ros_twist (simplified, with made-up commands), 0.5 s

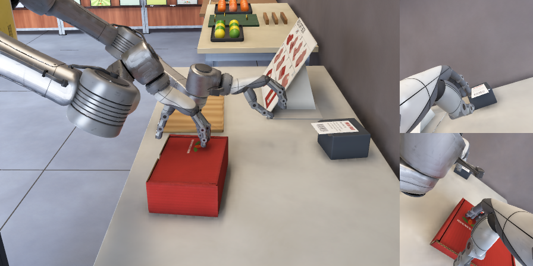R 537 72 106, -9 1 -100, 99 -10 -9, 104, tips 9 -10 133, 24 108 136, 6 113 135, -11 113 132. L 799 195 132, 63 -13 -76, -77 -24 -60, 26, tips 15 -29 134, 25 -72 135, 7 -72 136, -11 -72 132. Base. Camera 653 -1010 627, -6 90 -43, 100 5 -3

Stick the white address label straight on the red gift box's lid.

right_twist: {linear: {x: 0.005, y: -0.034, z: 0.097}, angular: {x: 0.01, y: 0.00, z: 0.00}}
right_gripper: {position: 0.103}
right_thumb: {thumb_x: 0.000, thumb_y: 0.000, thumb_z: 0.000}
right_index: {index_x: 0.000, index_y: 0.000, index_z: 0.000}
right_middle: {middle_x: 0.000, middle_y: 0.000, middle_z: 0.000}
right_ring: {ring_x: 0.000, ring_y: 0.000, ring_z: 0.000}
left_twist: {linear: {x: 0.165, y: -0.026, z: -0.072}, angular: {x: 0.49, y: -0.07, z: 0.06}}
left_gripper: {position: 0.026}
left_thumb: {thumb_x: 0.000, thumb_y: 0.000, thumb_z: 0.000}
left_index: {index_x: 0.000, index_y: 0.000, index_z: 0.000}
left_middle: {middle_x: 0.000, middle_y: 0.000, middle_z: 0.000}
left_ring: {ring_x: 0.000, ring_y: 0.000, ring_z: 0.000}
cmd_vel: {linear: {x: 0.000, y: 0.000}, angular: {z: 0.000}}
